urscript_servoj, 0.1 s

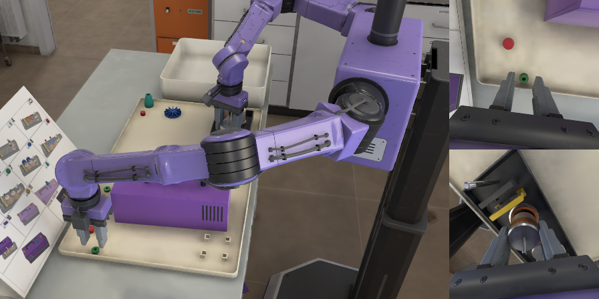R joints 100 16 75 104 70 90 -19, 407 25 957, 0 0 -100, 98 -21 0, 47. L joints 104 54 50 64 88 81 -101, 573 482 904, 0 0 -100, -99 -16 0, 31. Torso joints 787. Base. Camera 66 1076 1742, 25 -75 -62, -94 -33 2
servoj([1.7477, 0.2769, 1.3064, 1.8121, 1.2204, 1.5779, -0.3311]) # right
rq_move(127) # right
servoj([1.8095, 0.9440, 0.8649, 1.1093, 1.5430, 1.4089, -1.7695]) # left
rq_move(170) # left
set_torso([0.787])
set_base([0.000, 0.000, 0.0000])

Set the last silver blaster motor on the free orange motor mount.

servoj([1.7412, 0.2762, 1.3013, 1.8117, 1.2152, 1.5695, -0.3258]) # right
rq_move(148) # right
servoj([1.8096, 0.9449, 0.8648, 1.1103, 1.5428, 1.4085, -1.7690]) # left
set_base([0.000, 0.000, -0.0001])
